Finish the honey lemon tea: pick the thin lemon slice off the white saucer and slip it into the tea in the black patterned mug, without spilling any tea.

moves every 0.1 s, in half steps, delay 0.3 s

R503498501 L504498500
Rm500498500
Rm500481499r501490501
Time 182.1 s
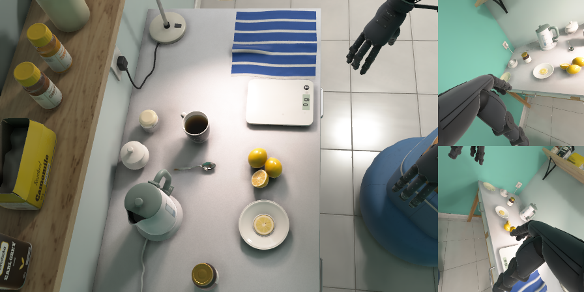C566 R578751417500600500423500437096t517487622i529606624m506607625r482607621e619678504 L587743329500600500577500563096t517513622i529394623m506393625r482393621e672717308

R504496498m500456486r504458495 L502496499
Ri500499500m500444464r505437468
Rm500458457r504448448
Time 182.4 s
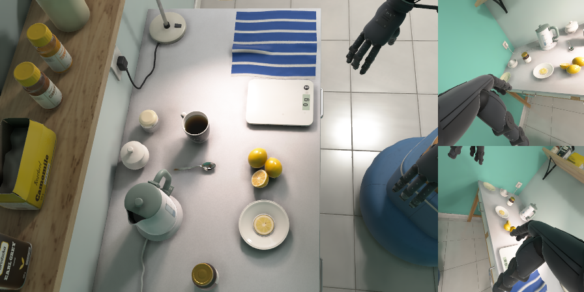C566 R578751417500600500423500437096t517487622i529606624m506607625r482607621e619678504 L587743329500600500577500563096t517513622i529394623m506393625r482393621e672717308

Rm500481468r501476453
Rr500496476
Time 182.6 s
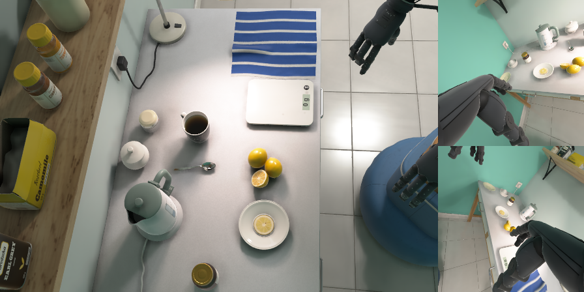C566 R578751417500600500423500437092t517487622i529606624m506586622r483592622e619678504 L587743329500600500577500563096t517513622i529394623m506393625r482393621e672717308

Rm500498493r500500492
Ri500499501m500500496
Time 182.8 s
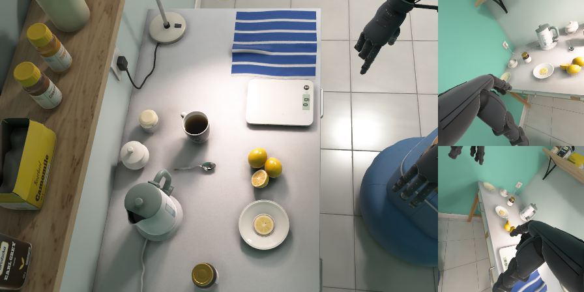C566 R578750417500600500423500437073t517487622i529605624m506549593r487544592e619678504 L587743329500600500577500563096t517513622i529394623m506393625r482393621e672717308

R493496490t500506502i499489502m500500497e490510494
R475490477t500511502i498483500e477526485
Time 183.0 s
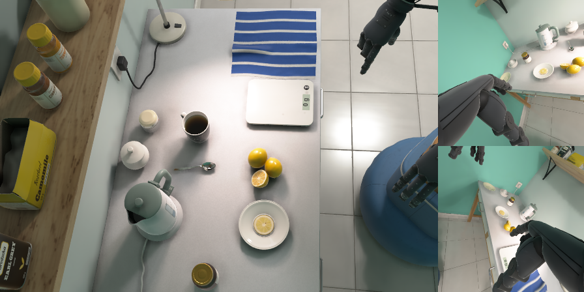C566 R578750417500600500423500437071t517487622i529605624m506544579r487540569e619678504 L587743329500600500577500563096t517513622i529394623m506393625r482393621e672717308

R455484460t500512502i499486499e448528477
R442482446t500511499i499490492
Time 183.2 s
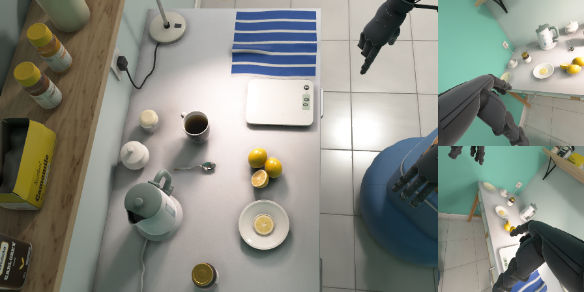C566 R578750417500600500423500437071t517487622i529605624m506544576r487540567e619678504 L587743329500600500577500563096t517513622i529394623m506393625r482393621e672717308

R437480440t500510494
R439480441t500509491i500497494
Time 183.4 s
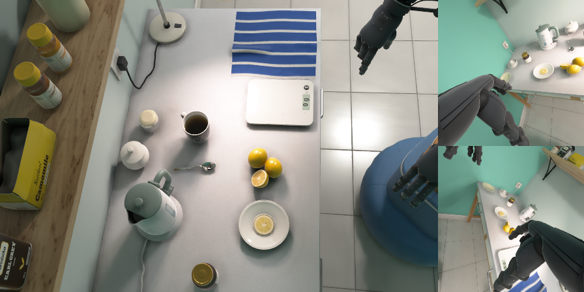C566 R574750414500600500423500437056t517495624i528591625m506544575r487540567e617681502 L587743329500600500577500563096t517513622i529394623m506393625r482393621e672717308

R443478444t500511499i499492497m500500499r500500499e442530451 L504498500
R443478444t500501497i500500499m500500499r500500499e457546445
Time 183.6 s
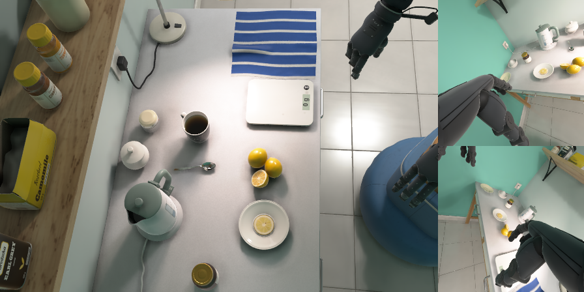C566 R569748409500600500423500437049t517500624i527587623m506544575r487540567e608684498 L587743329500600500577500563096t517513622i529394623m506393625r482393621e672717308

R443480439t500499498m500499500r500500501
R438478433m500500501r500500501
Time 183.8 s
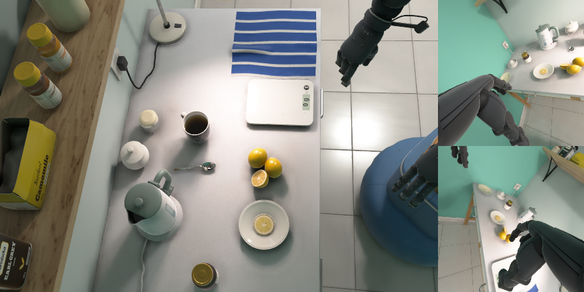C566 R560746401501600501423501437039t517508618i527583617m506544575r487540567e599685493 L587743329500600500577500563096t517513622i529394623m506393625r482393621e672717308

R432476427498502501500t500499498
R429474421498508501500
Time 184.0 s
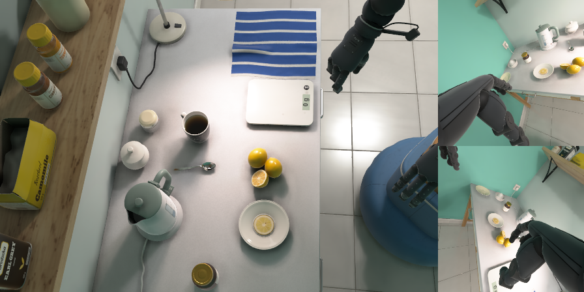C566 R555745397501600501423501437034t517511619i527580616m506544574r487540566e594690488 L587743329500600500577500563096t517513622i529394623m506393625r482393621e672717308

R430474418499514503500
R432472418499516503500
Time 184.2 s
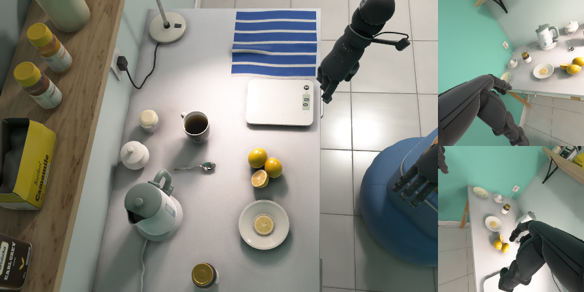C566 R546742387501600501423501437038t517509616i527583617m506544575r487540567e590695480 L587743329500600500577500563096t517513622i529394623m506393625r482393621e672717308

R434472417499518503500
R434474417499518503500
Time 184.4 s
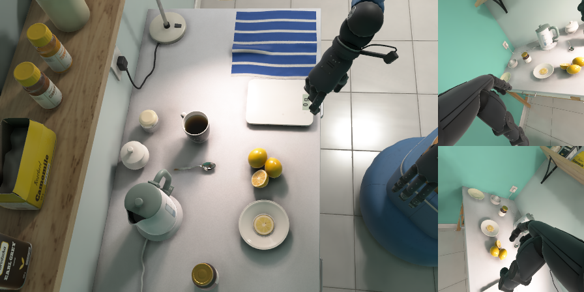C566 R538740379501600500420501440038t517509616i527583617m506544575r487540567e585701469 L587743329500600500577500563096t517513622i529394623m506393625r482393621e672717308

R436476416499518503500
R438476415499520503500
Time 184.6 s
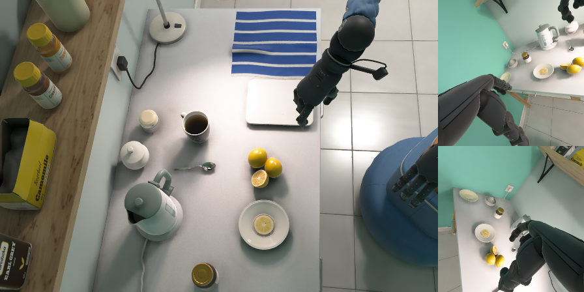C566 R531738370501600500417501445038t517509615i527584617m506544575r487540567e581705457 L587743329500600500577500563096t517513622i529394623m506393625r482393621e672717308

R438474415499520503500
R439474414499518503500
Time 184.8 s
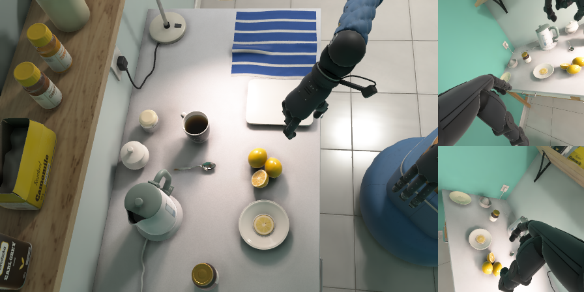C566 R523735360501600501413501451038t517509615i527584617m506544575r487540567e577706445 L587743329500600500577500563096t517513622i529394623m506393625r482393621e672717308

R440476411499518503500
R445478416499518503500
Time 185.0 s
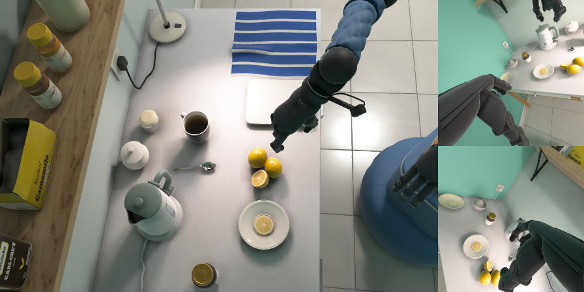C566 R518734353501600500411501455038t517509615i527584617m506544575r487540567e574705432 L587743329500600500577500563096t517513622i529394623m506393625r482393621e672717308

R451480424499516503500
R460484437499514503500
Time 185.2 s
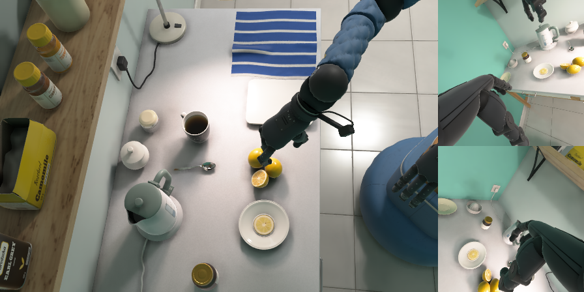C566 R509731341501600501407501463038t517509615i527584617m506544575r487540567e572701419 L587743329500600500577500563096t517513622i529394623m506393625r482393621e672717308

R470486453497512504500
R481490471497508504500
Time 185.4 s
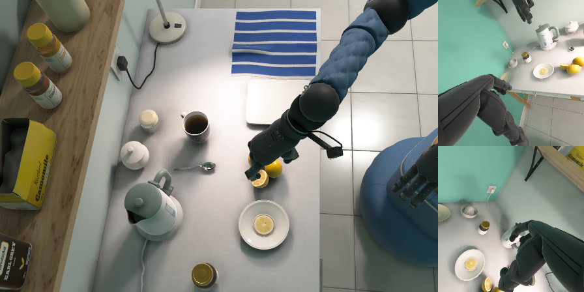C566 R503729332501600501405501469038t517509615i527584617m506544575r487540567e571695406 L587743329500600500577500563096t517513622i529394623m506393625r482393621e672717308

R495496489
hold
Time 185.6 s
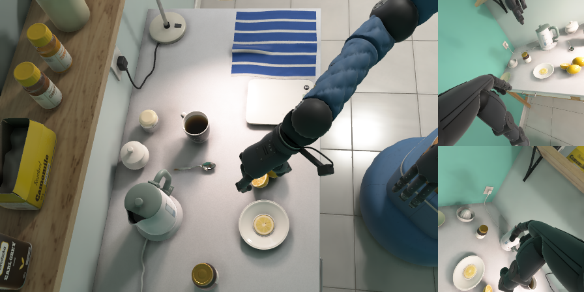C566 R499727325501600501404501473038t517509615i527584617m506544575r487540567e571687396 L587743329500600500577500563096t517513622i529394623m506393625r482393621e672718308

hold
hold
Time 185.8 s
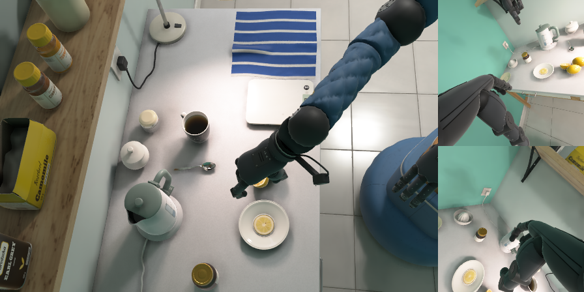C566 R497726323500600500403500475038t517509615i527584617m506544575r487540567e572682390 L587743329500600500577500563096t517513622i529394623m506393625r482393621e672718308

hold
hold
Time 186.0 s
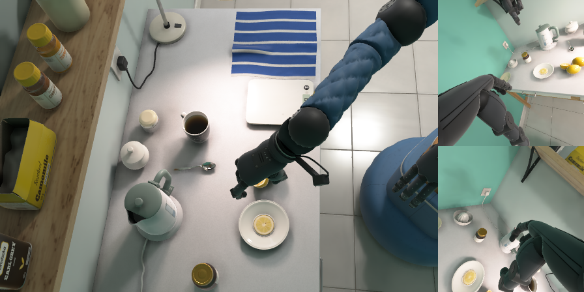C566 R497727322500600500403500475038t517509615i527584617m506544575r487540567e572682389 L587743329500600500577500563096t517513622i529394623m506393625r482393621e672718308

R506494504
R508494503
hold
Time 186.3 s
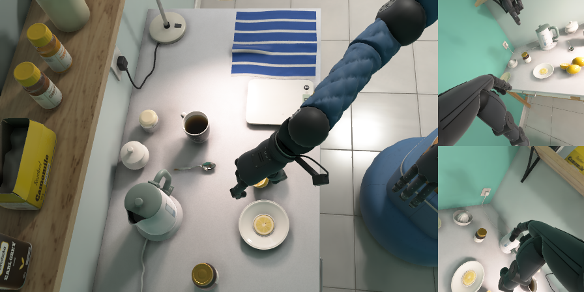C566 R497727322500600500403500476038t517509615i527584617m506544575r487540567e572682389 L587743329500600500577500563096t517513622i529394623m506393625r482393621e672718308

hold
hold
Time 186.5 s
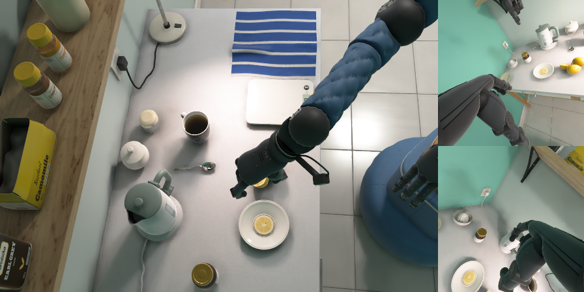C566 R497726323499600500403499476038t517509615i527584617m506544575r487540567e572682390 L587743329500600500577500563096t517513622i529394623m506393625r482393621e672718308

R504498500 L503500501
R505504502e499500494 L503506501e499508498
R504512503e501512493 L504514500e499516498
R504520503e503522492 L504522498e499526498
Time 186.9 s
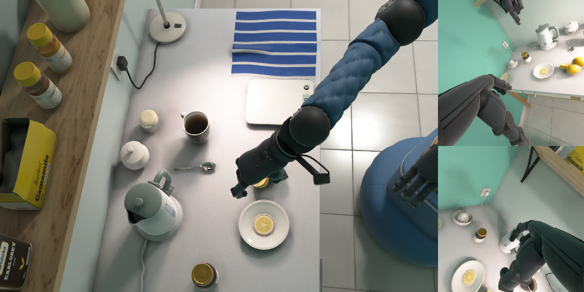C566 R497726323500600500403500476038t517509615i527584617m506544575r487540567e572683390 L587743329500600500577500563096t517513622i529394623m506393625r482393621e672718308

R504528500e502530490 L502528499e497532499
R504536500500500500500e503536492 L503536501e497538499
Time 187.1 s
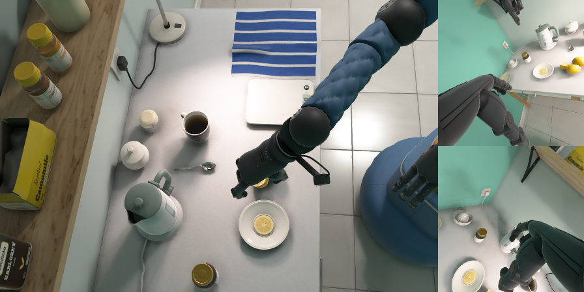C566 R498727322500600500403500476038t517509615i527584617m506544575r487540567e572683390 L587744329500600500577500563096t517513622i529394623m506393625r482393621e672718308

R505544502e503540492 L503542501e499542498
R504546503e503542492 L503546501e502542499
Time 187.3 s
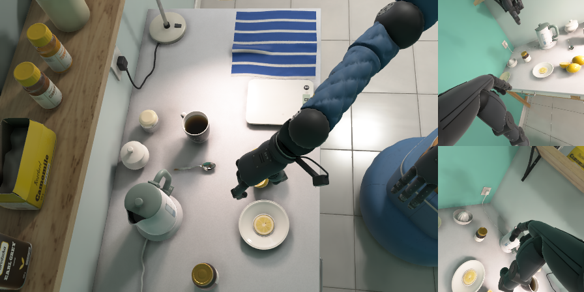C566 R497729323500600500403500476038t517509615i527584617m506544575r487540567e572686390 L587745329500600500577500563096t517513622i529394623m506393625r482393621e673721308

R503540501e501540493 L503542501e499542498
R504538500e499540494 L503540501e499542498
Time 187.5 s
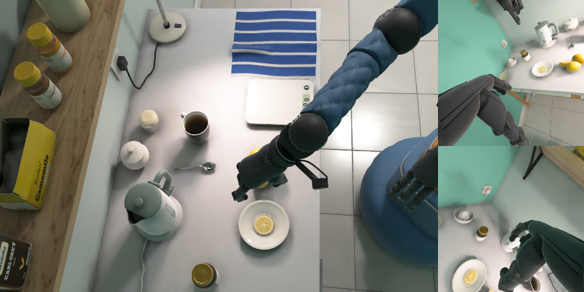C566 R497733322500600500403500476038t517509615i527584617m506544575r487540567e572690389 L587749329500600500577500563096t517513622i529394623m506393625r482393621e672725308

R505536502e499542494 L503538501e499542498
R504534503e499540494 L504536500e496540497
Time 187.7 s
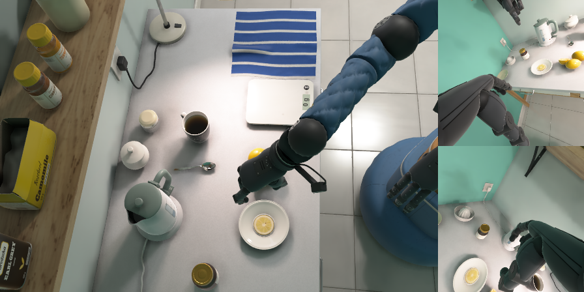C566 R497740323500600500403500476038t517509615i527584617m506544575r487540567e572696389 L587756329500600500577500563096t517513622i529394623m506393625r482393621e673730308

R504536500e499540494 L504536500e496540497
R504538500500500500500e499540494 L502538499e497542499
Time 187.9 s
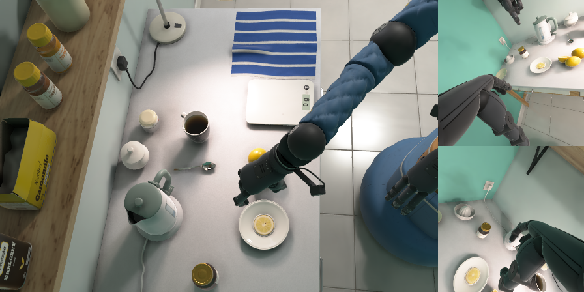C566 R497744322500600500403500476038t517509615i527584617m506544575r487540567e572701389 L587761329500600500577500563096t517513622i529394623m506393625r482393621e673734308

R505538502e497542495 L502538499e497542499
R503534501e498542496 L503536501e496540497
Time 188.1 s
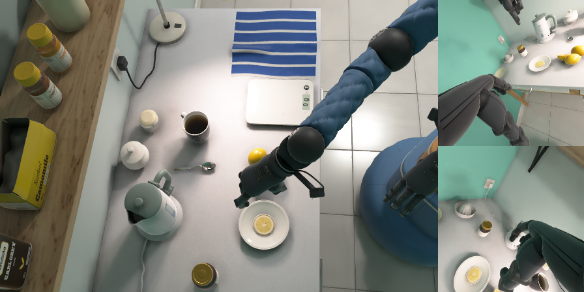C566 R497749323500600500403500476038t517509615i527584617m506544575r487540567e572706389 L587765329500600500577500563096t517513622i529394623m506393625r482393621e673739308

R503536501e497542495 L503538501e496542497
R504538500e497544495 L502538499e496542497
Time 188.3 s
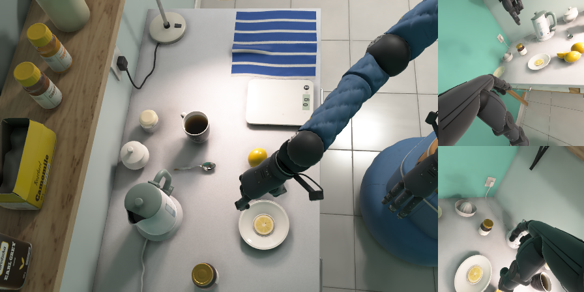C566 R497753322500600500403500476038t517509615i527584617m506544575r487540567e572711389 L587769329500600500577500563096t517513622i529394623m506393625r482393621e672743308

R505538502e498544496 L502536499e496542497
R504536503e498542496 L502536499e496540497
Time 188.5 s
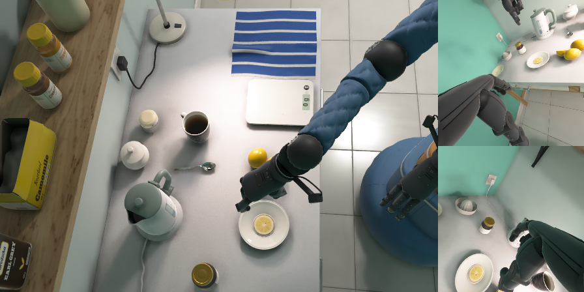C566 R497758323500600500403500476038t517509615i527584617m506544575r487540567e572716389 L587774329500600500577500563096t517513622i529394623m506393625r482393621e672748307

R503534501e497542495 L503536501e496540497
R503536501e497542495 L503536501e496542497
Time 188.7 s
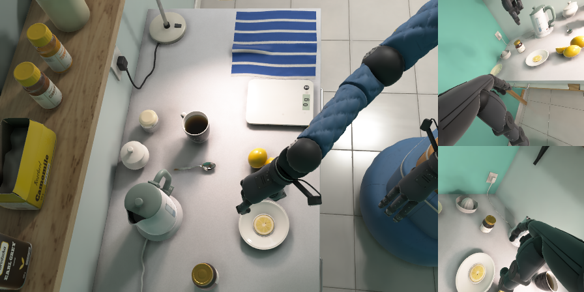C566 R497761322500600500403500476038t517509615i527584617m506544575r487540567e572722389 L587777329500600500577500563096t517513622i529394623m506393625r482393621e672753307

R503536501e496544496 L503536501e496542497
R504538503e496546496 L503538501e496542497
